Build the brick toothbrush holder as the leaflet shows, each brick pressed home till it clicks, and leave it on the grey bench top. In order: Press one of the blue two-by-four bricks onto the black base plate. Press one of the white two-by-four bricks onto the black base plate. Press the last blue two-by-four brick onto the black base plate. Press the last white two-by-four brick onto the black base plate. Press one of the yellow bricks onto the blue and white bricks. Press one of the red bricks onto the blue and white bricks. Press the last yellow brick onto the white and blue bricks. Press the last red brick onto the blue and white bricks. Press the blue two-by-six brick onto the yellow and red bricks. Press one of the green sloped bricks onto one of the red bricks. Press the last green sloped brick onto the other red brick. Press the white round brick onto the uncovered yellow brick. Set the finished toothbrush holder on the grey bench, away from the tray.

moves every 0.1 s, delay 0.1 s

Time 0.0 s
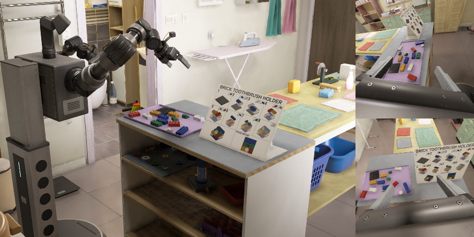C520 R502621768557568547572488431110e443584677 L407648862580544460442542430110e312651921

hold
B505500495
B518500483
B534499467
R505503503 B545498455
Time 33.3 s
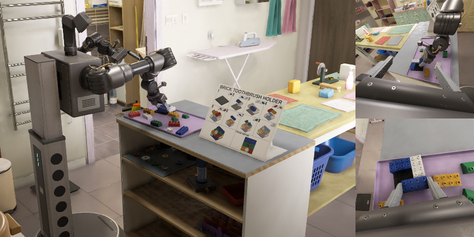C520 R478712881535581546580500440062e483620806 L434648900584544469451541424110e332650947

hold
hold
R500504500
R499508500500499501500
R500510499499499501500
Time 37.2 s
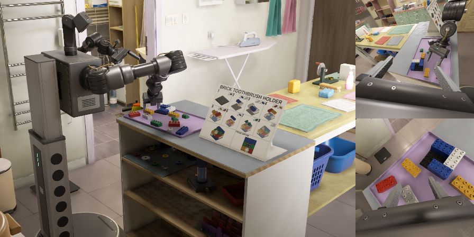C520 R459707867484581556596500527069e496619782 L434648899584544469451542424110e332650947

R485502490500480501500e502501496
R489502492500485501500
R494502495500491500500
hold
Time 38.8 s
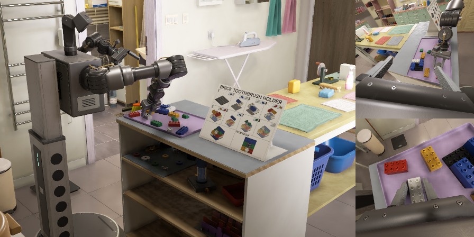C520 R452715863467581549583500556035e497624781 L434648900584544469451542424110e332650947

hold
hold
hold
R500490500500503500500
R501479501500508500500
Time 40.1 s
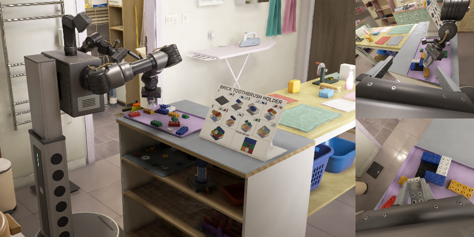C520 R464702880508581558599501486030e490613793 L434648900584544470451542424110e332650947

R519502531500530499500
R516504526500526499500e471504538
R512508518500520500500e477507529
R507511510500513500500
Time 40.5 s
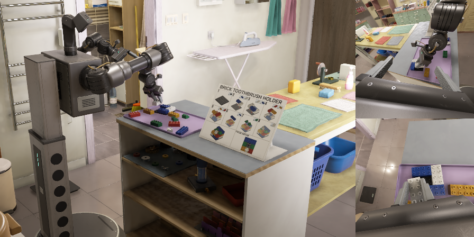C520 R471703893530581551586500448030e479614810 L434648900584544469451541424110e332650947

R503509503500507500500
hold
hold
hold
R500505499
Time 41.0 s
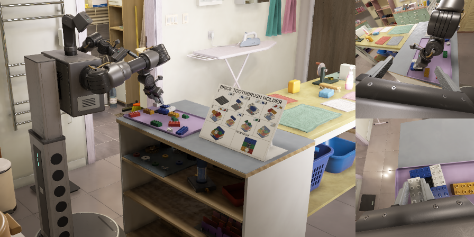C520 R473706894535581548580501440030e475617815 L434648900584544469451542424110e332650947

R501510499
R502513499
R502512500
R501510500
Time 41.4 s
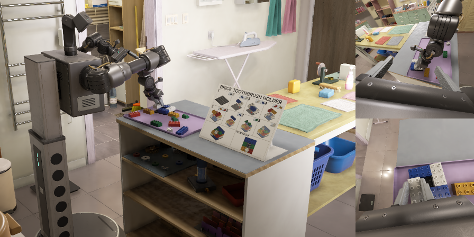C520 R473709894535581548580500441030e475620816 L434648900584544469451542424110e332650947

R501507500
hold
hold
hold
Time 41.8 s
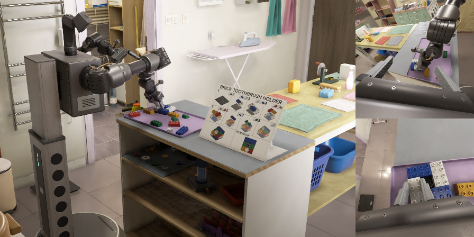C520 R473712894535581547580500441030e475622816 L434648900584544469451542424110e332650947

R500503499499500500500
R500507499
R500511500
R500514499499500501500
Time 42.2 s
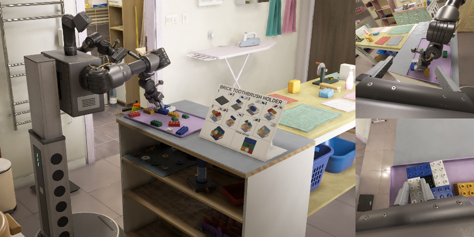C520 R473713894535581547580500441030e475622816 L434648899584544469451542424110e332650947

R500516499
R500516499498500501500
hold
hold
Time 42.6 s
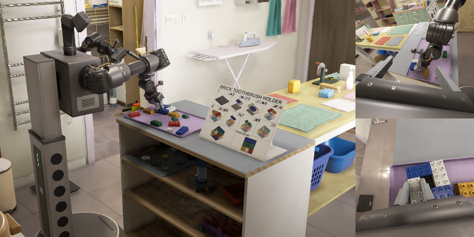C520 R473714894535581547580500441030e475624816 L433648899584544470451542424110e332650947

hold
R500512499
R500507500498500501500
R500504500499500501500
R500501500
hold
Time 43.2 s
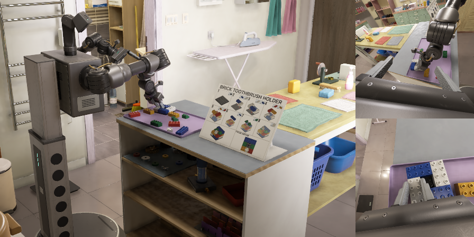C520 R473714894535581547580500440030e475623816 L434648899584544470451542424110e332650947

hold
hold
R500501500500500500540
R500501500500500500540
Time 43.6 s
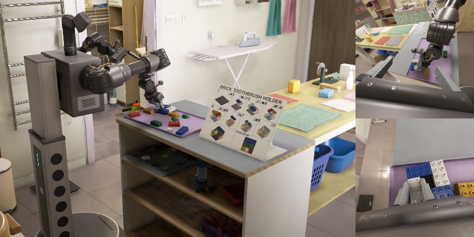C520 R473714894535581547580500440030e475623816 L434648900584544469451542424110e332650947

R500501500499500500540
hold
hold
hold
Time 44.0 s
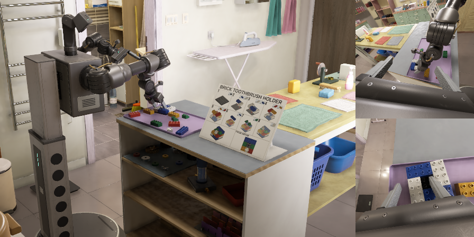C520 R473714894535581547580499440073e475623817 L434648900584544469451542424110e332650947

R500493499
R500481500
R506475492501501500500e505480491
R516477479501502500500e513478481
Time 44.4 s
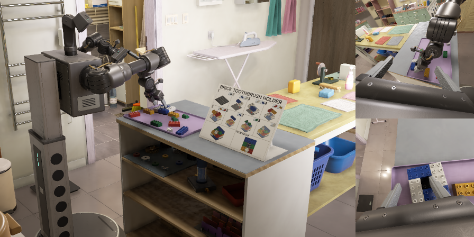C520 R474709894535581547580499440073e475621816 L434648900584544469451541424110e332650947

R527485466500504500500
R535493457500505500500
R536500456501506500500
R532503460501505500500
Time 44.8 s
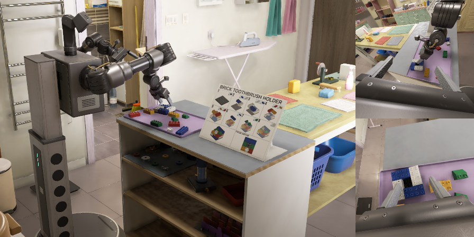C520 R485704879538580545577500436073e483614805 L434648900584544469451542424110e332650947

R524507470500504500500e516501475
R515512480500503499500
R507513490
R503508496
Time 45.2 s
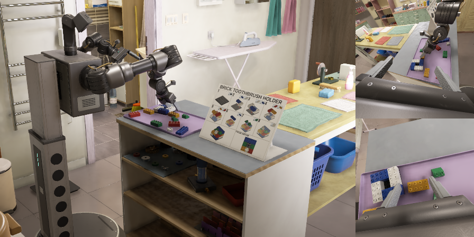C520 R494707868541580544573500432073e490615794 L434648899584544469451542424110e332650947

hold
hold
hold
R500508500
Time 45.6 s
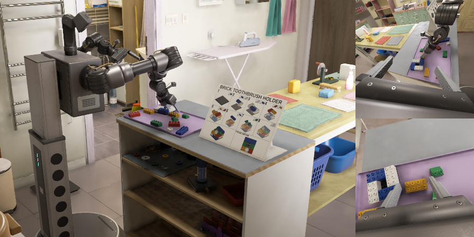C520 R494708867541580544573500432073e491616793 L434648900584544469451542424110e332650947

R501517500
R500519500
R500513500
R500506500
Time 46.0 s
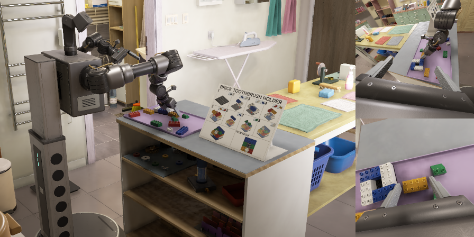C520 R494714867541580544573500432073e491620794 L434648900584544469451541424110e332650947

hold
hold
hold
R500500500500500501477
hold
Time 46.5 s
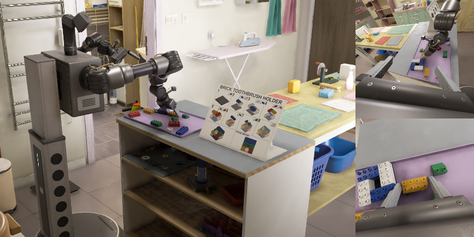C520 R494715867542580544573500432073e491622794 L434648900584544469451542424110e332650947

hold
hold
hold
hold
R500490500
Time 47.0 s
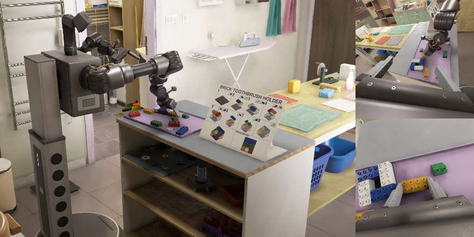C520 R494715867541580544573500432062e492622794 L434648900584544469451542424110e332650947

R499479502
R497470511500498500500
R494470521499496500500e489477510
R491478536500495500500
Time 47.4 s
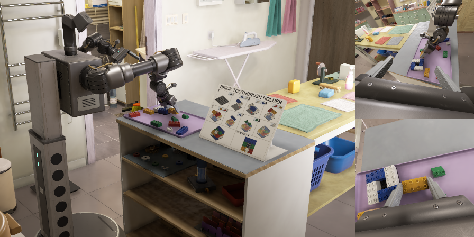C520 R494708869540580544574500432062e491617793 L434648899584544469451542424110e332650947

R488489547500495500500
R488498546500495500500
R490502539500496500500
R494507525500497500500
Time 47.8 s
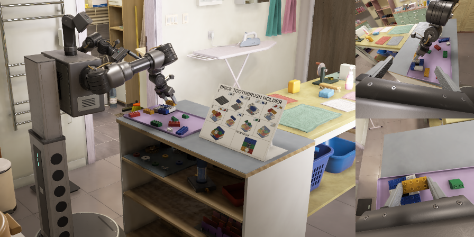C520 R490702886537581546578500438062e484615804 L434648900584544470451542424110e332650947

R497510513
R499508504
hold
hold
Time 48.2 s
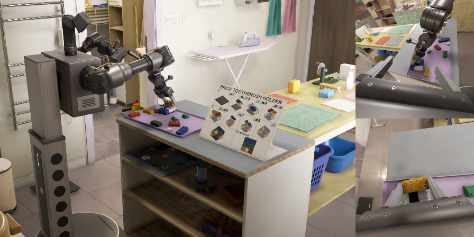C520 R488706893536581547580500440062e480619810 L434648900584544470451542424110e332650947

hold
hold
R500502500
R500504500501500500500
R500505500
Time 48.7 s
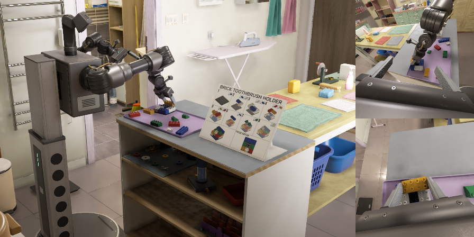C520 R488706893536581547580500440062e480619810 L434648900584544469451542424110e332650947

R501504499
R500502499
hold
hold
hold
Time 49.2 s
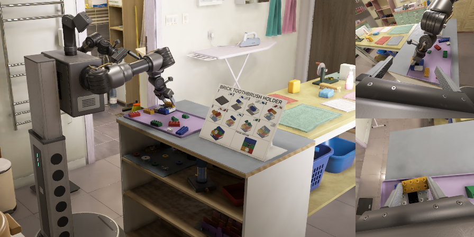C520 R488707893536580548580500440062e481620809 L434648900584544469451542424110e332650947

hold
R499500500500499500500
hold
R500500500
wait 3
R500503500
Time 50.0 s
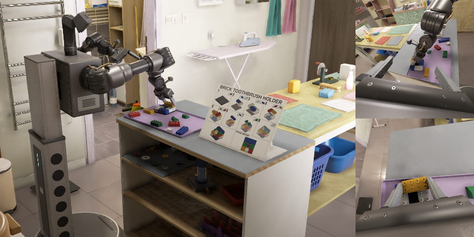C520 R488707893535580548580500440062e481620809 L434648900584544469451542424110e332650947

R500507500499501500500
R500510499
R500513499498500501500
R501516499497500502500
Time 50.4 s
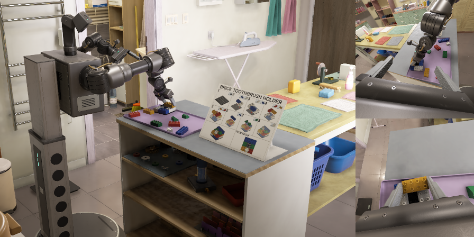C520 R488709893536580548580500440062e481621810 L434648899584544470451542424110e332650947

R501515499497500503500
hold
R501516499
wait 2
R501511499497500502500
R500506499498500501500
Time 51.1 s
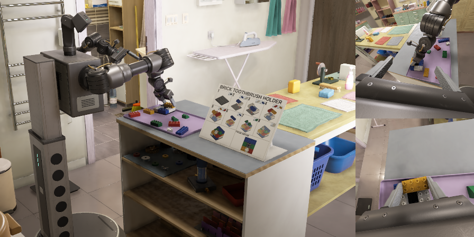C520 R488709893536580548580500440062e481622810 L433648899584544470451542424110e332650947

R500503499499500500500
R500501500500500500500e498497502
R500500500
hold
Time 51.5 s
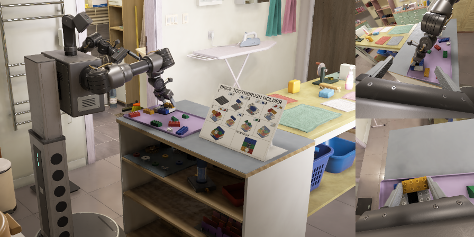C520 R488709893536580548580500440062e480621810 L434648900584544469451542424110e332650947

hold
hold
R501500499500500500511
hold
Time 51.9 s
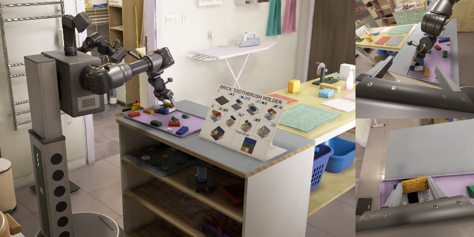C520 R488709894536580548580500440062e480621810 L434648900584544469451542424110e332650947

hold
hold
R500494500
R500483500
R491479496500494500500
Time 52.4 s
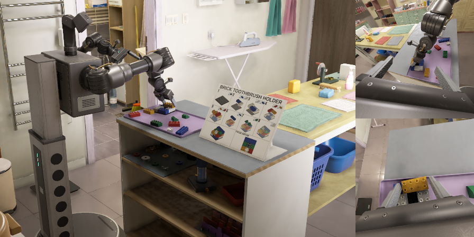C520 R488708893536580548580500440073e480620810 L434648900584544469451542424110e332650947

R475483488499483500500
R460493481499474500500
R453501477499469501500
R448508475499467501500e515500478
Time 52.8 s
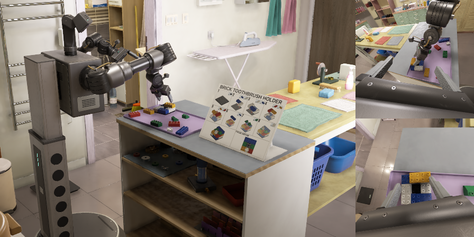C520 R479702889526580553590499457073e484614804 L434648900584544469451542424110e332650947

R447509475499466501500e512502482
R446510475499466500500e510503485
R446509475499466500500e508506489
R449509476499468501500e505507494
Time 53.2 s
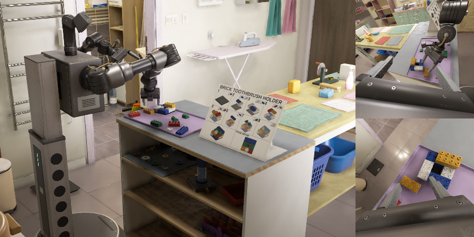C520 R458705879499581558600499504073e489614796 L434648900584544469451541424110e332650947

R456508478499472501500e502507499
R465506483500478501500e501504500
R473504488500483500500e500504502
R483503492500489500500e499503503
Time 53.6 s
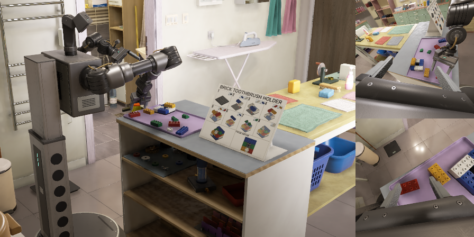C520 R439708871476582552591500542073e490616795 L434648900584544469451542424110e332650947

Re499501502
hold
R500500500
hold
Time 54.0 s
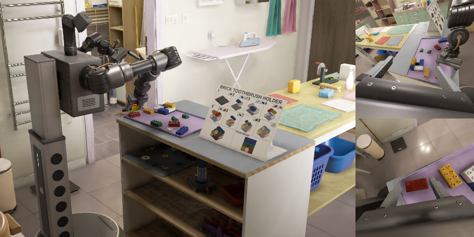C520 R435709869471582550586499551073e490617795 L434648900584544469451542424110e332650947

R500501500
R501509500
R501516500499501500500
R500517500
R500513500
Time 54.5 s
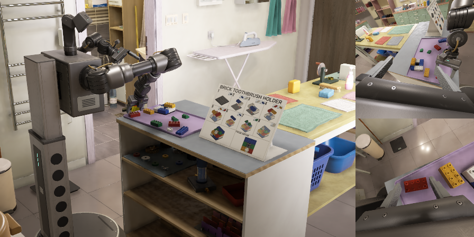C520 R435712869471582549586500550073e490620796 L434648900584544469451542424110e332650947

R500507500
hold
hold
hold
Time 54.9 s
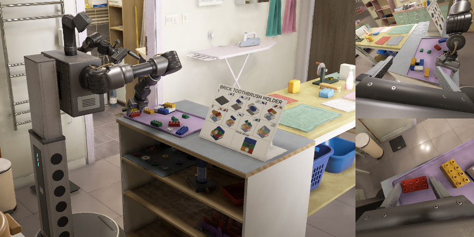C520 R435715869472582549587500550073e490622797 L434648900584544469451542424110e332650947

R500500500500500500477
hold
hold
hold
hold
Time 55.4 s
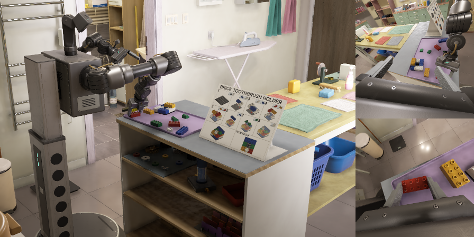C520 R435715869472582549587500550062e490622797 L434648900584544469451542424110e332650947

hold
R500490500
R501479501500498500500
R509470507500495500500
R518468513500492500500
